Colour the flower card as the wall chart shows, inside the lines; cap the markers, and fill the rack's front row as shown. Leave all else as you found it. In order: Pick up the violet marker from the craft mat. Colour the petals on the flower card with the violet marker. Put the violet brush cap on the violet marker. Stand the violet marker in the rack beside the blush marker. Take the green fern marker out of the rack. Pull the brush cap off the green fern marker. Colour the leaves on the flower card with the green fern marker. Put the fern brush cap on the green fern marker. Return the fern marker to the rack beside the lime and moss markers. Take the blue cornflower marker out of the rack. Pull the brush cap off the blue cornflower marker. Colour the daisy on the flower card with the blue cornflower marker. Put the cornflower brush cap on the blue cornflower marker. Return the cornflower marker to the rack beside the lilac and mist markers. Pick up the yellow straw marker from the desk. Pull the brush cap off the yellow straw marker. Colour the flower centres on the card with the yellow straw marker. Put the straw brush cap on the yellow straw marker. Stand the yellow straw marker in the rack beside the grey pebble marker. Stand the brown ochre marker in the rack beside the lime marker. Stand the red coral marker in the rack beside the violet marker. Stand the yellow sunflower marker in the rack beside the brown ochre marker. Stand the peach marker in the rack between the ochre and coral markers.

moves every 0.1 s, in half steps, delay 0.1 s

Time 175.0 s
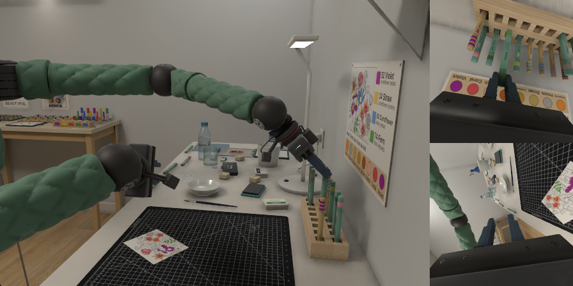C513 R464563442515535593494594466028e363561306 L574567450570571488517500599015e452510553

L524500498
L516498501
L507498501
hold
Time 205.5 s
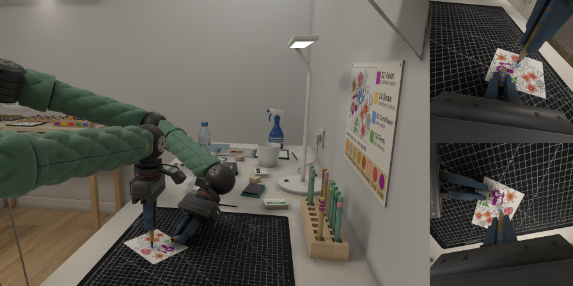C513 R460598439500600500483500401012e401526329 L475611443447555436423500563014e435557582

R503498494
R503498494
R501498499
R499498507
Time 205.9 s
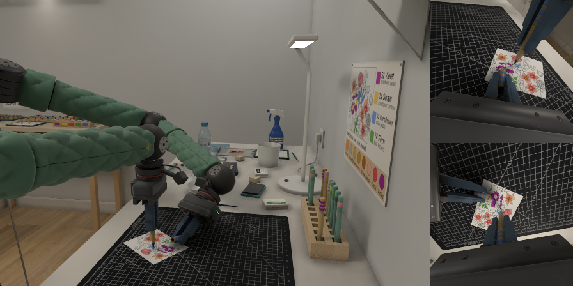C513 R461598438500600500483500401012e400526328 L475611443447555436423500563014e435557582

R497498509
R497498506
R499498504
R500498503
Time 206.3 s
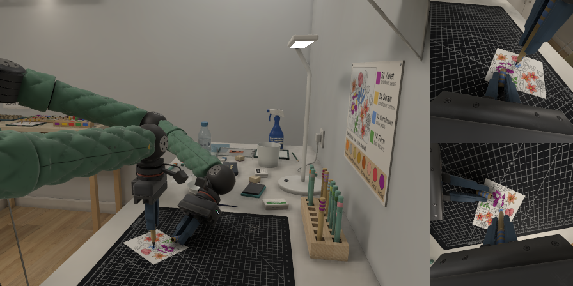C513 R461598439500600500483500401012e401527329 L475611443447555436423500563014e435557582

R501498501
hold
R500498497
R503498494
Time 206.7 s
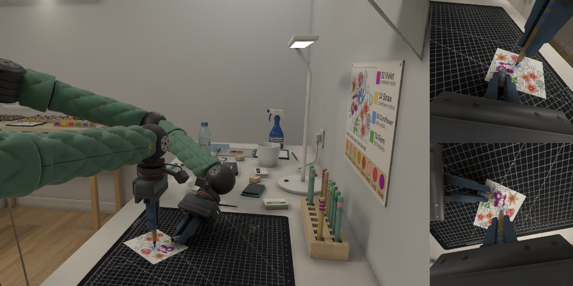C513 R461598439500600500483500401012e401527330 L475611443447555436423500563014e435557582

R504498493
R503498491
R501498496
R500498500
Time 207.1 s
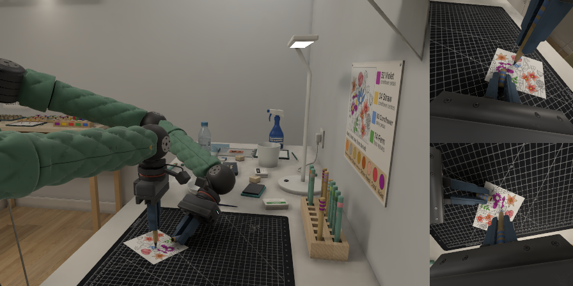C513 R462598438500600500483500401012e401527329 L475611443447555436423500563014e435557582

R497498506
R496498507
R493498507
R493498507
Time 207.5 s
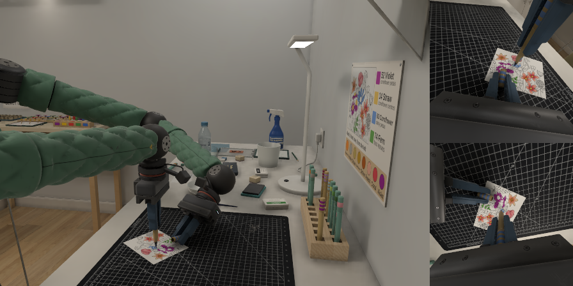C513 R462598439500600500483500401012e402527330 L475611443447555436423500563014e435557582

R492498509
R493498510e509500511
R493498504
R493498499
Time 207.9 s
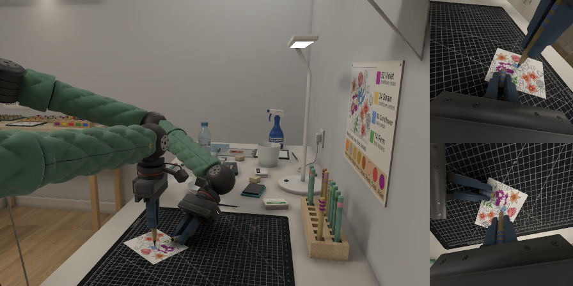C513 R461598441500600500483500401012e402526331 L475611443447555436423500563014e435557582

R491498497
R490498499
hold
hold
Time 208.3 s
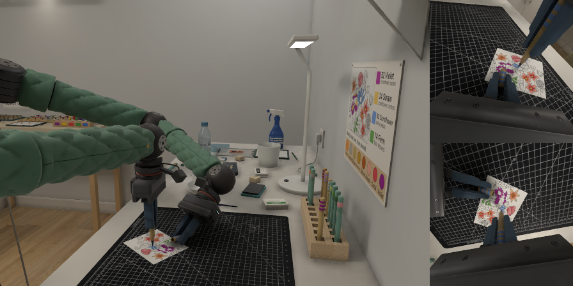C513 R460598441500600500483500401012e402526330 L475611443447555436423500563014e435557582

hold
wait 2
R494498500
R490498502
R492498503
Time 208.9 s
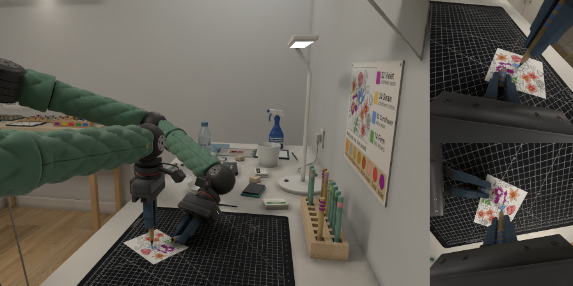C513 R459598441500600500483500401012e402526330 L475611443447555436423500563014e435557582

hold
R497498500
R494498497
R494498494
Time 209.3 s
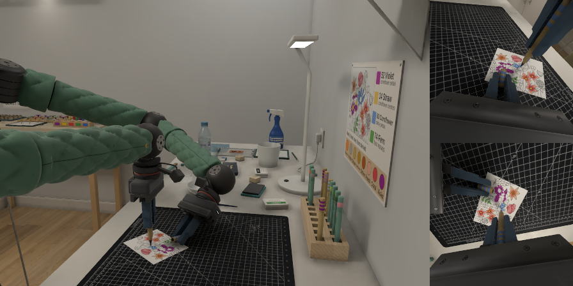C513 R458598441500600500483500401012e402526330 L475611443447555436423500563014e435557582

R494498492
R493498490
R491498492
R496498493
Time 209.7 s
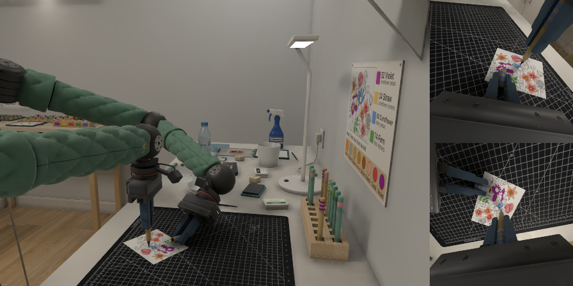C513 R457598440500600500483500401012e401526329 L475611443447555436423500563014e435557582

R501498496
R504498499
R503498500
R503498500
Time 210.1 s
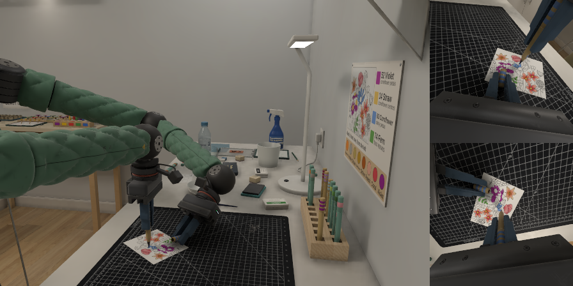C513 R458598439500600500483500401012e400526328 L475611443447555436423500563014e435557582

R503498503
R503498506
R502498507
R501496504
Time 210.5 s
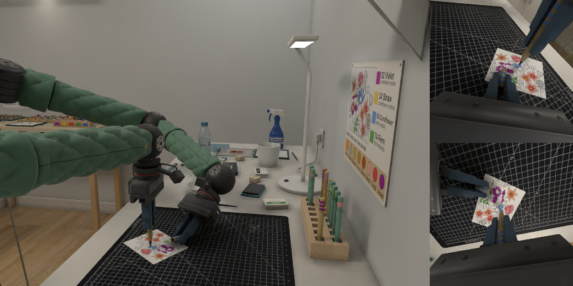C513 R459598440500600500483500401012e401526329 L475611443447555436423500563014e435557582

R499494501
R503494500
R507496498
R506500500
